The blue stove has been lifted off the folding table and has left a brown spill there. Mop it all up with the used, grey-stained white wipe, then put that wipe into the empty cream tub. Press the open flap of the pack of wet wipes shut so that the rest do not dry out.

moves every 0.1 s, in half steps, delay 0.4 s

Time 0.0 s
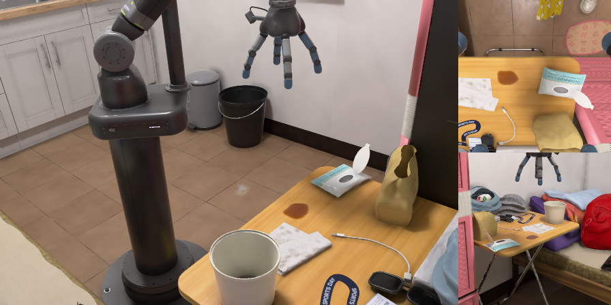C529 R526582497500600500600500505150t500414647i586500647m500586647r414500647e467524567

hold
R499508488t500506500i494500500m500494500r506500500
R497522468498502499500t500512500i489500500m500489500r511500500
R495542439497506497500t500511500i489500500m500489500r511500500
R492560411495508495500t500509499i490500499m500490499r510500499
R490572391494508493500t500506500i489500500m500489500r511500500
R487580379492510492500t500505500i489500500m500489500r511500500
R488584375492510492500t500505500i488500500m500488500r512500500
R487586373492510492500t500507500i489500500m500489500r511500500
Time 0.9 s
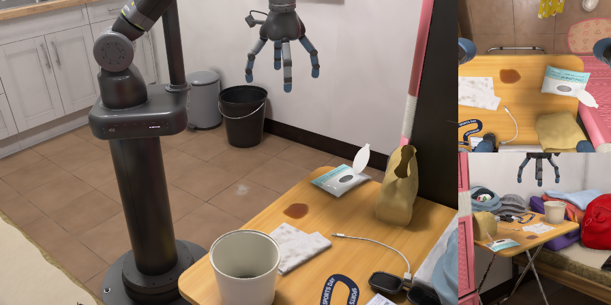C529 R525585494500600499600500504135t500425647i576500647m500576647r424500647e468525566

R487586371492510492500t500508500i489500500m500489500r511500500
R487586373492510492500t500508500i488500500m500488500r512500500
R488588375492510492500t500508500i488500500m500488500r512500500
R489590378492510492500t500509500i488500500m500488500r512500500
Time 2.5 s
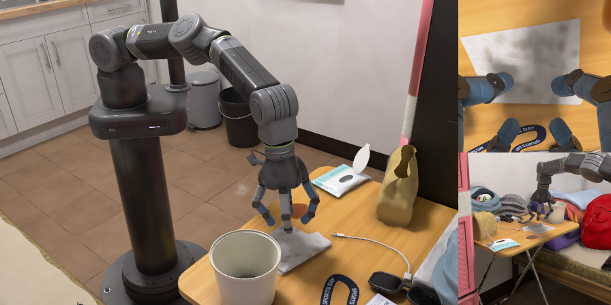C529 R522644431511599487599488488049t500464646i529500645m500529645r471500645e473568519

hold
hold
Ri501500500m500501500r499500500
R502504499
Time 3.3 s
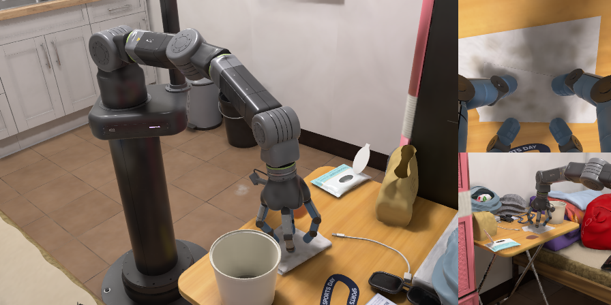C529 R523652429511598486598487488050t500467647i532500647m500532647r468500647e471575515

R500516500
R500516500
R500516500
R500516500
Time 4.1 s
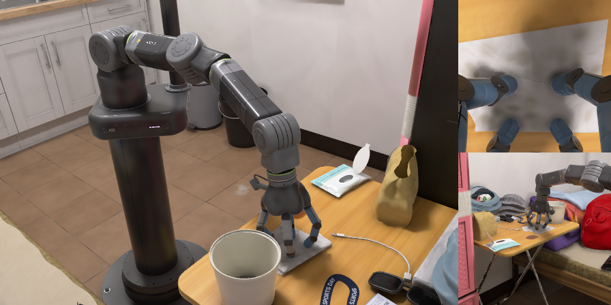C529 R523655428511598486598487488050t500467646i533500647m500533647r467500647e471577515

Rt500499501
hold
R500502500t500504500i495500500m500495500r505500500
R500506500t500505500
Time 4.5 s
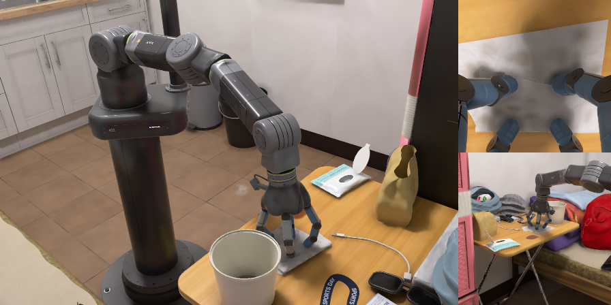C529 R523655429511598486599487488049t500468646i533500647m500533647r467500647e471577515

Rt500505500i495500500m500495500r505500500
R501504502t500505500i495500500m500495500r505500500
Rt500504500i495500500m500495500r505500500
Rt500504500i495500500m500495500r505500500
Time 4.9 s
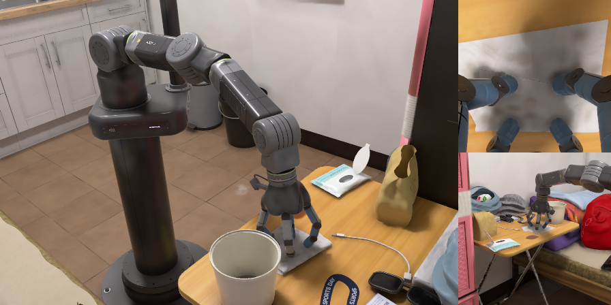C529 R523655429511598486598487488048t500468647i532500647m500532647r468500647e471577515

R500502500t500504501i495500500m500495500r505500500
Rt500504501i495500500m500495500r505500500
Rt500504500i495500500m500495500r506500500
R500504500t500505500i495500500m500494500r506500500
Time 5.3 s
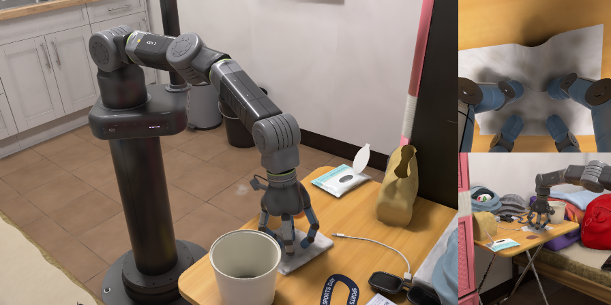C529 R523656429511598486598487488035t500475646i526500647m500526647r474500647e471577515

Rt500505500i495500500m500494500r506500500
Ri495500500m500494500r506500500
Rt500504500i495500500m500494499r506500499
Rt500504500i495500500m500494499r506500499
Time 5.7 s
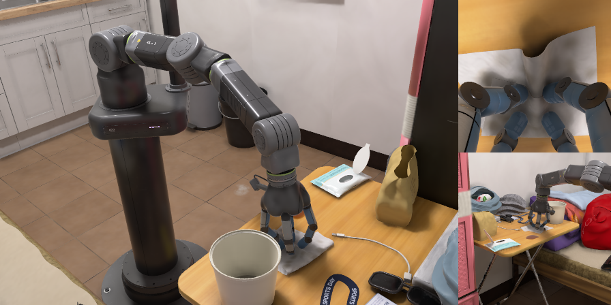C529 R523656429511598486598487488024t500481647i521500647m500521647r480500647e471577515

Rt500504501i495500500m500494500r506500500
Rt500504500i495500500m500495500r505500500
Rt500505500i494500500m500494500r506500500
Rt500506500i493500499m500493499r508501499
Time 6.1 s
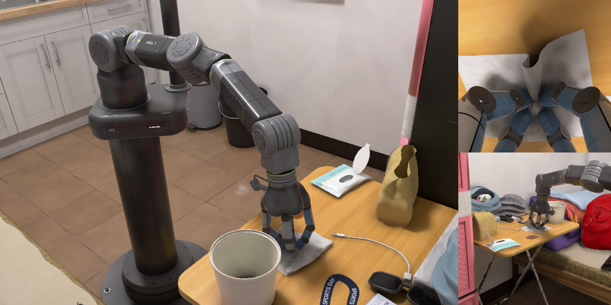C529 R523656429511598486598487488012t500486646i515500647m500514647r486500647e471577515

Rt500507499i498499498m500492498r509501498
Rt500503499i498499498m499491500r511501500
Rt500509495i486498494m499486493r515501494
Rt500518489i472498485m498472482r527501481
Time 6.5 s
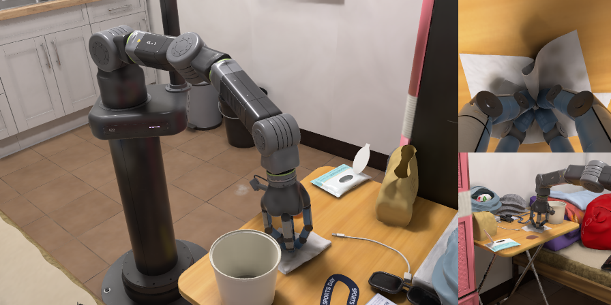C529 R523656429511598486598487488005t500490647i512501648m500511648r489499648e471577515

Rt500527481i461499473m498461468r538501466
Rt500529479i460499469m498459465r541501463
R500504500t500528480m498461466r540501465
Rr540501466
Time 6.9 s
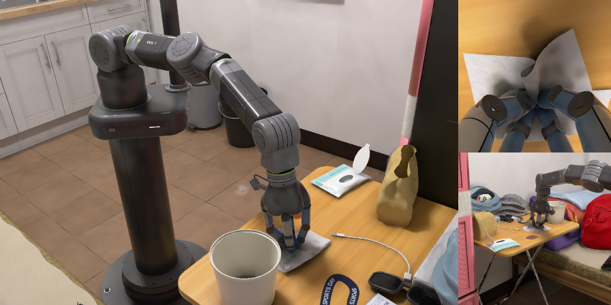C529 R523655429511598486598487488002t500491648i512501648m502509651r492499652e471577515

R500504506502500501500
R502504522508500506500m498461467
R504506545513500511500
R504506567519500516500
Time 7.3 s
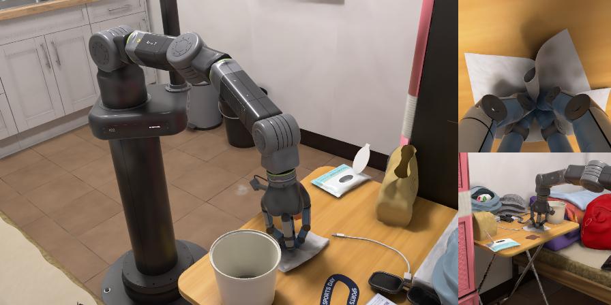C529 R523656429511598486598487488000t500493648i510501648m502508649r492499649e471577515

R503506584521500517500
R499506594519500516500
R498506598513500511500
R502506597
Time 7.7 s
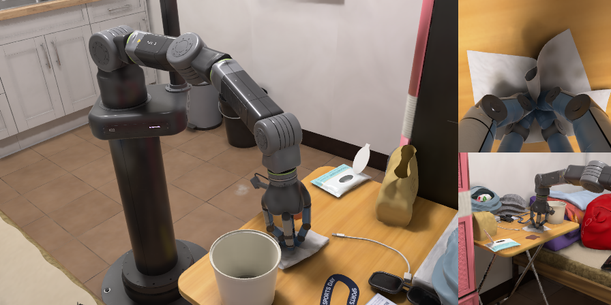C529 R523656431509599489599489488000t500493647i510502648m501508649r493499649e471578515

R505506592505500505500
R510506580
R514506571
R519506561
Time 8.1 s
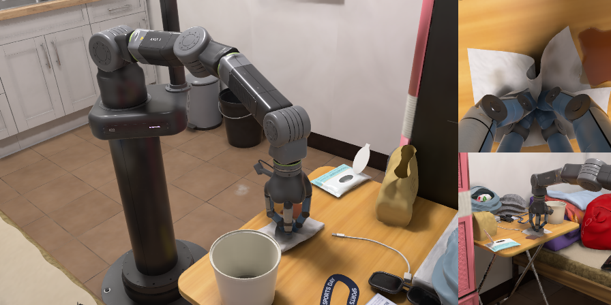C529 R524656444502600498599498487000t500493647i510502648m501508649r493499649e476574522

R524504556
R530506550
R533506545
R538504541
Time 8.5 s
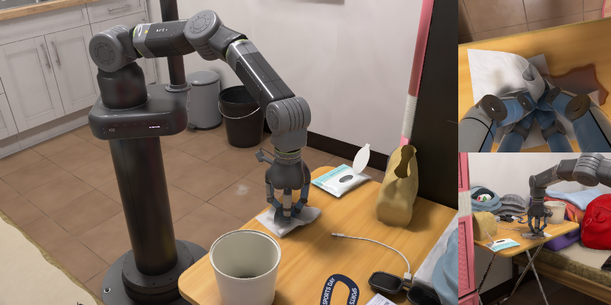C529 R525656457500600499599500487000t500493647i510502648m501508649r493499649e482567534

R543506536
R549506528
R547506514
R538506494
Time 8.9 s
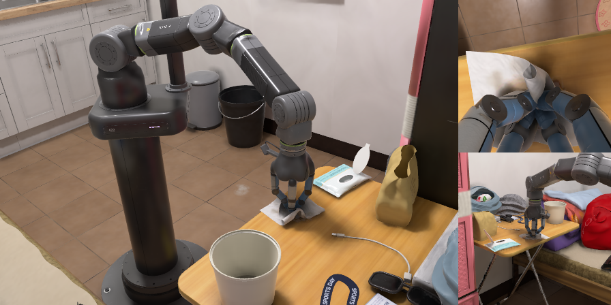C529 R529656464500600500599500487000t500493647i510502648m502508649r493499649e484566539

R522504473
R503504460
R489506453
R476506453
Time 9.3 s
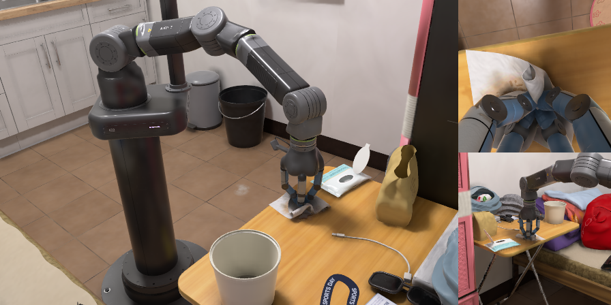C529 R536656469499600500599501487000t500493647i510502648m502508649r493499649e485568541

R468504453
R460504455
R456506460
R450506468
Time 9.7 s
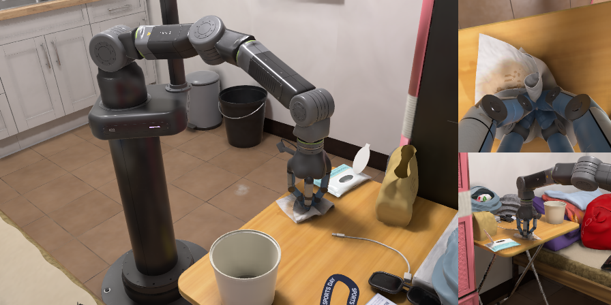C529 R538656465500600500599500487000t500493647i510502648m502508649r493499649e483572534

R453506480
R463504496
R481504514
R501506527
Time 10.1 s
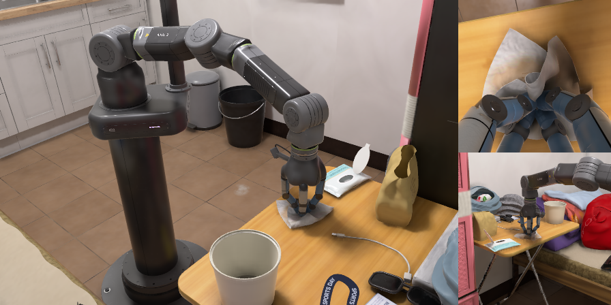C529 R533656458500600500599500487000t500493647i510502648m502508649r493499649e481573530

R516506535
R528506542
R535504544
R540506545
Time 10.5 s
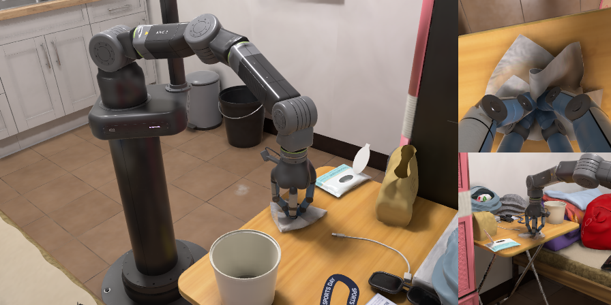C529 R528656457500600500599500487000t500493647i510502648m502508649r493499649e481570532

R539506543
R540506539
R535506530
R522504511
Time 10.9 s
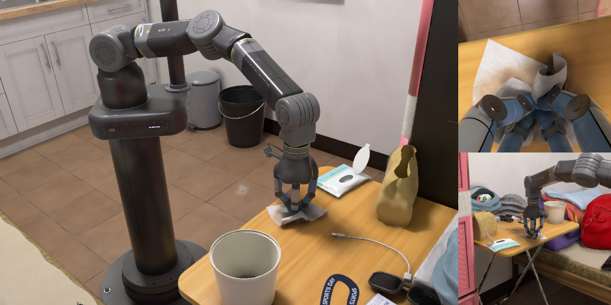C529 R531656462500600500599500487000t500493647i510502648m502508649r493499649e483569536

R506504490
R490506472
R477506461
R467506455
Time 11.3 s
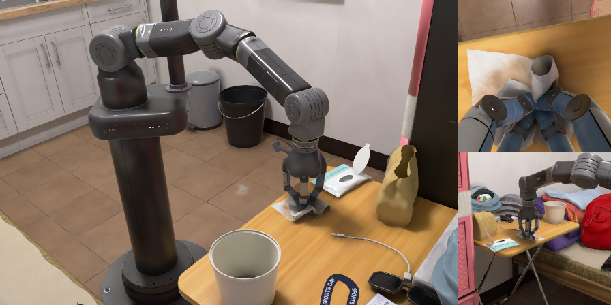C529 R536656467500600500599500487000t500493647i510502648m502508649r493499649e484569539

R463504456
R459506457
R458506460
R455506465
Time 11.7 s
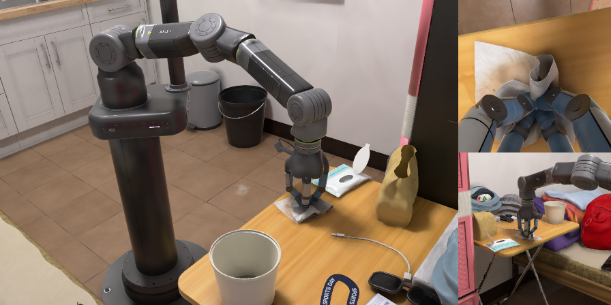C529 R536656465500600500599500487000t500493647i510502648m502508649r493499649e484571536

R460506474
R470506483
hold
hold
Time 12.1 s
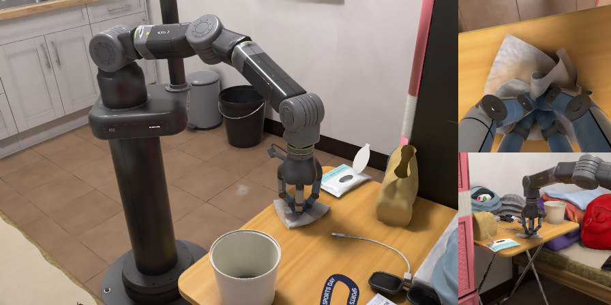C529 R531656459500600500599500488000t500493647i510502648m502508649r493499649e482571533

hold
hold
hold
R493506510
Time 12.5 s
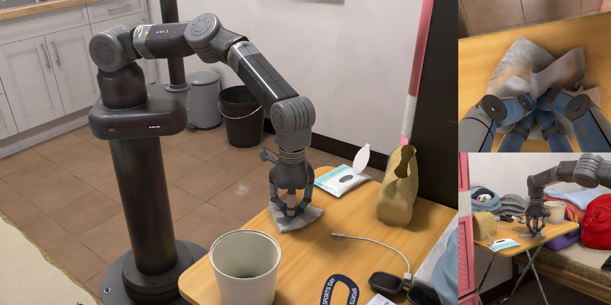C529 R527656456500600500599500488000t500493647i510502648m502508649r493499649e481570532

R488506524
R493506541
R504506553
R519506555
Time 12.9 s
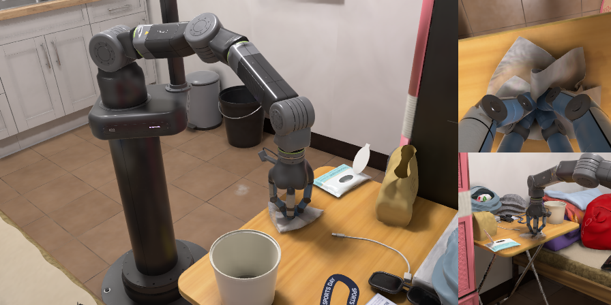C529 R526656456500600500599500488000t500493647i510502648m502508649r493499649e481569532

R530506554
R541506549
R547506543
R554506529
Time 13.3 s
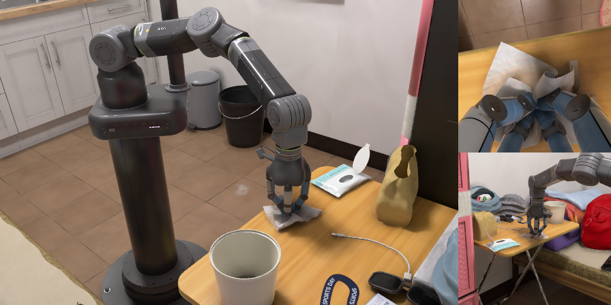C529 R526656460500600500599500487000t500493647i510502648m502508649r493499649e483566537

R558506515
R550506492
R538506471
R516504454
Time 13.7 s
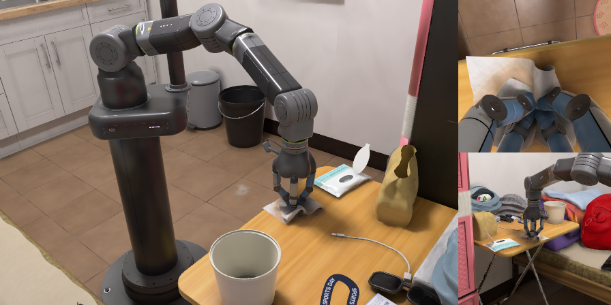C529 R530656467500600500599500487000t500493647i510502648m502508649r493499649e485566542

R498506447
R481506445
R467506447
R458506454
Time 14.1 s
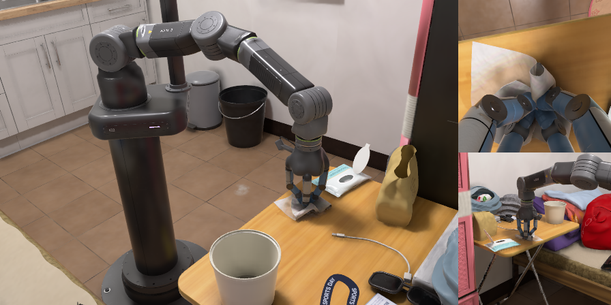C529 R538656468499600500599501487000t500493647i510502648m502508649r493499649e484571538

R449504460
R445506474
R442506487
R457506508
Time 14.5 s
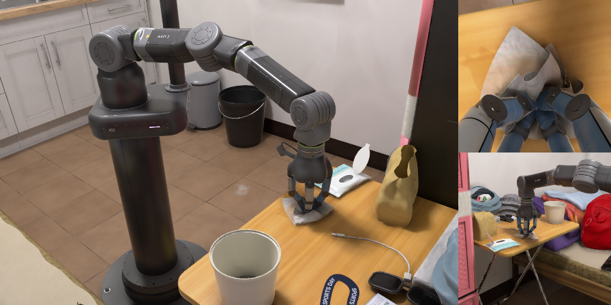C529 R537656460500600500599500487000t500493647i510502648m502508649r493499649e481575530

R476504525
R501506539
R520506548
R531506552
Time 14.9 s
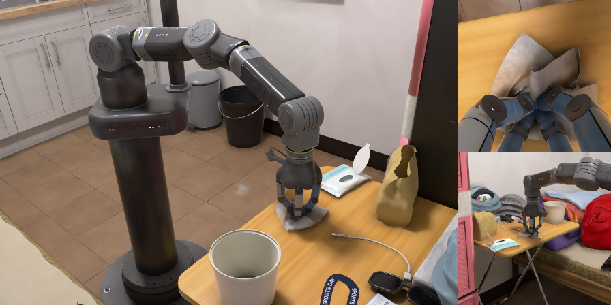C529 R530656456500600500599500487000t500493647i510502648m502508649r493499649e481572530

R539506551
R544506546
R547506543
R542506526
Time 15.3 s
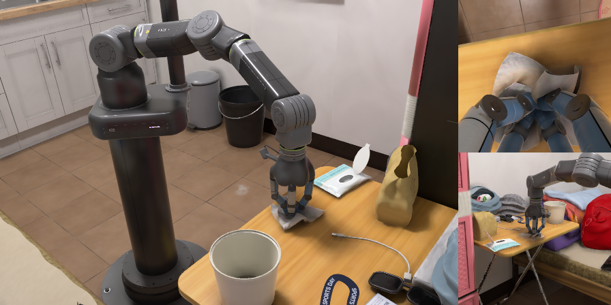C529 R528656460500600500599500487000t500493647i510502648m502508649r493499649e483568535

R535506505
R515506479
R498506463
R481506453
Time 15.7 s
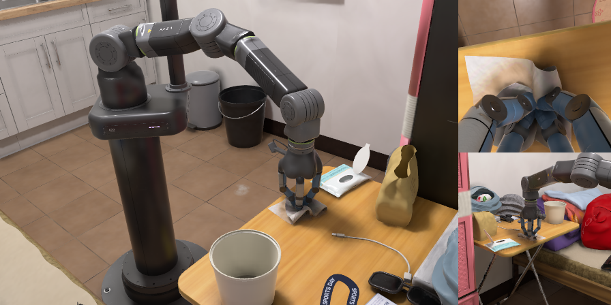C529 R534656466500600500599500487000t500493647i510502648m502508649r493499649e485569540

R467504449
R457504450
R452506455
R449506466
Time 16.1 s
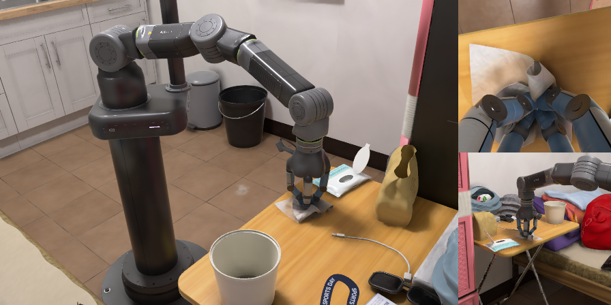C529 R538656466500600500599500487000t500493647i510502648m502508649r493499649e484572536

R448506479
R461504502
R480504526
R504506543
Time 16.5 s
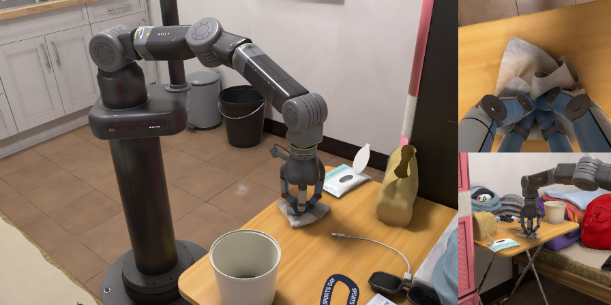C529 R533656459500600500599500488000t500493647i510502648m502508649r493499649e482572532

R518506551
R531506552
R541506549
R547506543
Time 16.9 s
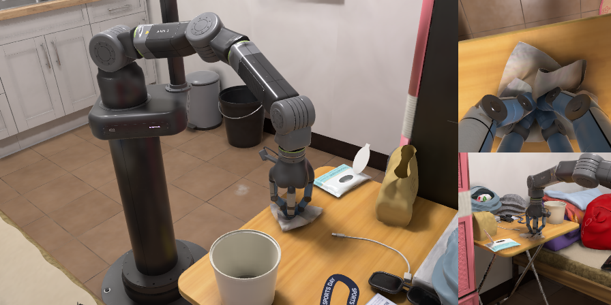C529 R527656458500600500599500487000t500493647i510502648m502508649r493499649e482569534

R551506536
R541506520
R525504499
R501506481
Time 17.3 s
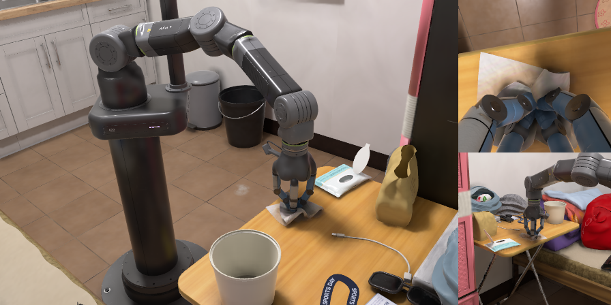C529 R530656465500600500599500487000t500493647i510502648m502508649r493499649e484567540

R482504466
R467504457
R459504451
R457506450
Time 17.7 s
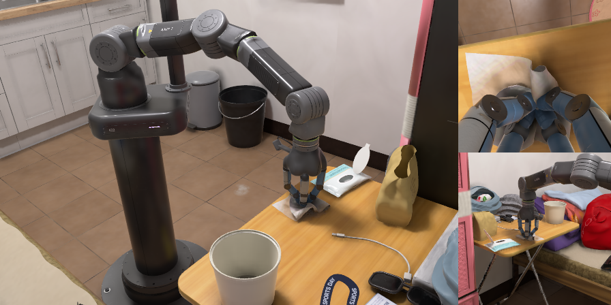C529 R536656469499600500599501487000t500493647i510502648m502508649r493499649e485570540

R458506447
R459506443
R462506438
R460506424
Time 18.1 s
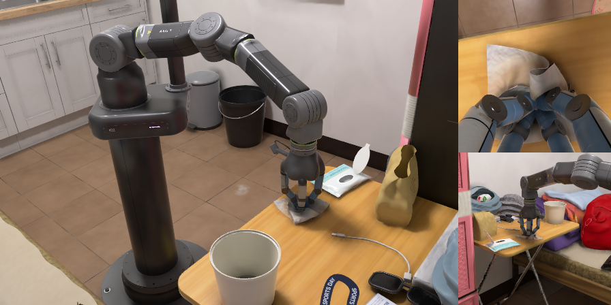C529 R533656463500600500599500487000t500493647i510502648m502508649r493499649e483570536

R457506412
R454506411
R455504419498500499500
R465506441
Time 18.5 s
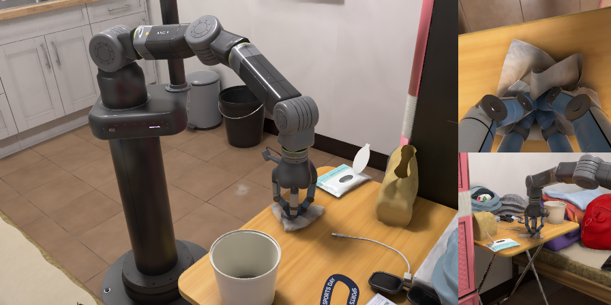C529 R528656455500600500599500487000t500493647i510502648m502508649r493499649e481571531

hold
hold
hold
hold
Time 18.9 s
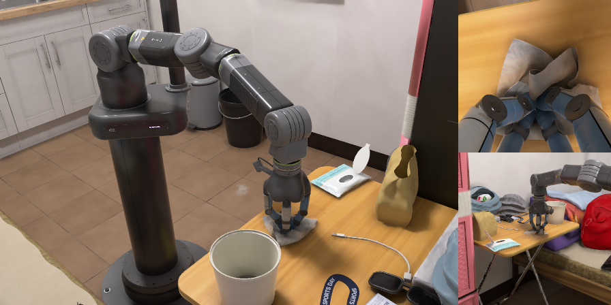C529 R522656443500600500599500487000t500493647i510502648m502508649r493499649e474577519

hold
R494480493498502499500
R492454492493504498500
R490414488488506493500
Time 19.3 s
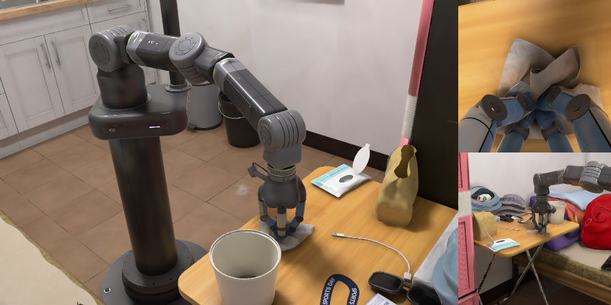C529 R520656439501600499599499488000t500493647i510502648m502508649r493499649e472578516

R492382488485506492500t500523485i467498477m498467475r533501474
R489362484482508488500t500517491i475498486m498475484r525501483
R489354482482508488500t500515492i478498488m498478486r522501485
R484354473482510488500
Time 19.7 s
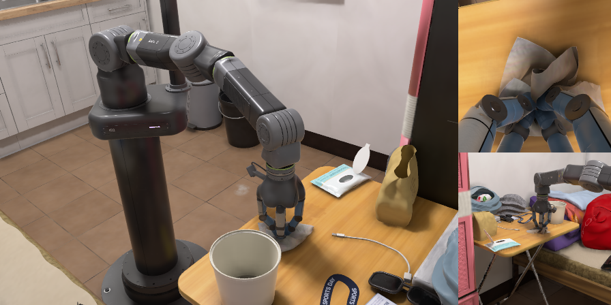C529 R519654438501600498599499487000t500493647i510502648m502508649r493499649e473576517

R476358459480510489500
R466374437480510489500
R456392417480510489500
R446424395480510487500
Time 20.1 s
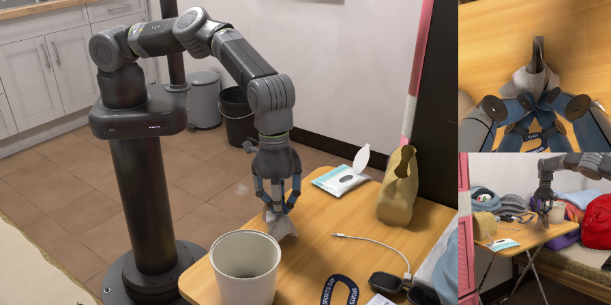C529 R518635436507599490598492483000t500493648i511502648m502509649r492499649e475562525

R438450380480510487500
R434480375482508486500
R437498378482508488500
R446508397485506490500
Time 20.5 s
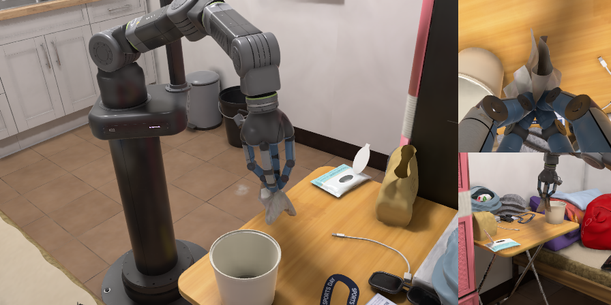C529 R514614427512597479597484480000t500493648i511502648m502509649r492499649e472552526

R460510422488506493500
R474508451
R487504475
R495502491498500499500
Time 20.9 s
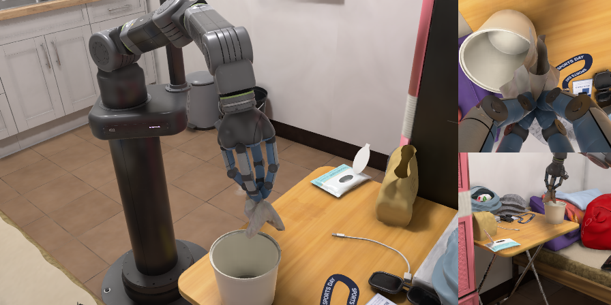C529 R504608408517594469594475477000t500493648i511502648m502509649r492500649e464554515

R499500496
hold
hold
hold
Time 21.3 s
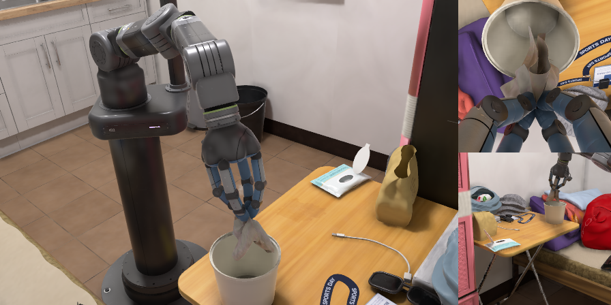C529 R499610398519591464593471476000t500493648i511502648m502509649r492500649e459558508

hold
hold
R494514508502500499500
R489530511502500501500
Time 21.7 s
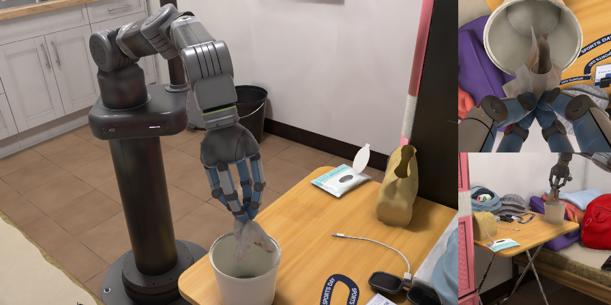C529 R499610398519591463593471476000t500493648i511502648m502509649r492500649e459558508

R487548514
R490560509505500503500
R495566504
R499570498505500503500
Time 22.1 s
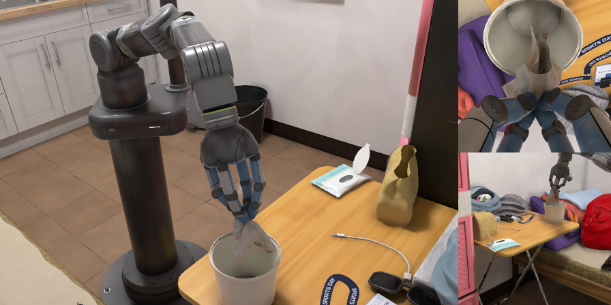C529 R499610398519591463593471476000t500493648i511502648m502509649r492500649e459558508

R503568495
R506568492505500503500
R506562492
R506554492
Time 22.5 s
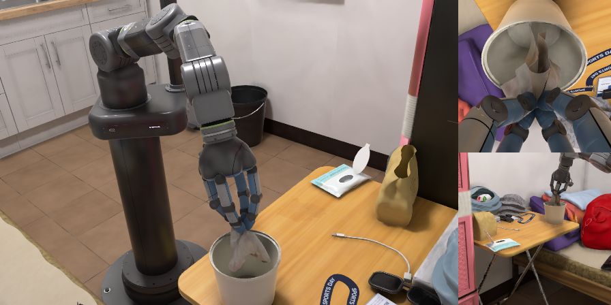C529 R497618400518592465593472476000t500493648i511502648m502509649r492500649e462559510

R505536495
hold
R499508498
hold
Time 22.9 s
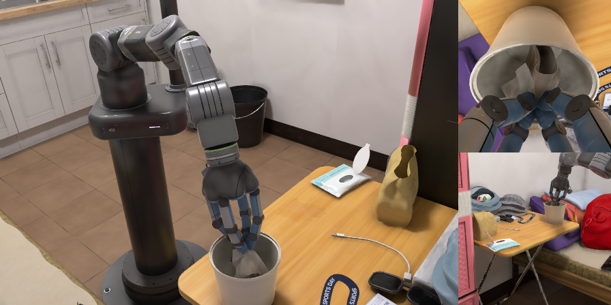C529 R498628399517593467593474475000t500493648i511502648m502509649r492500649e461566507

hold
hold
hold
Rr523500486
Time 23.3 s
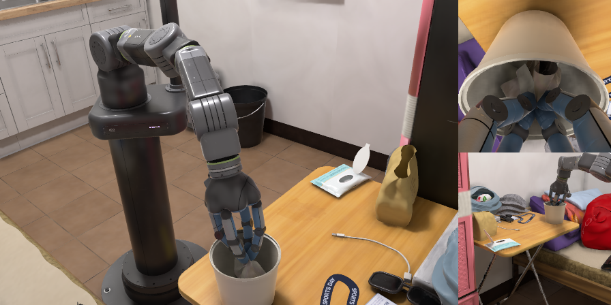C529 R498633398517593468593474475000t500493648i511502648m502509649r492500649e460569506

Rt500507494i486498491m498486490r514500490
Rt500494498i501498497m498503496r497500496
Rt500486500i512498498m498515498r484501499
Rt500485499i514498499m498517499r484501498
